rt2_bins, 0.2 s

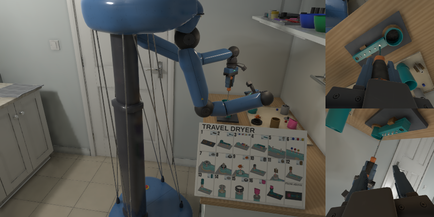R 512 -297 1021, 47 81 -34, -81 26 -52, 56. L 622 -130 1030, 0 0 -100, 100 -7 0, 32. Base. Camera -721 -939 1547, 61 67 -42, 74 -67 0

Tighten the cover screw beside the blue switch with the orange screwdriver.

0 128 128 128 128 128 128 102 128 128 126 128 128 128 254 128 128 128
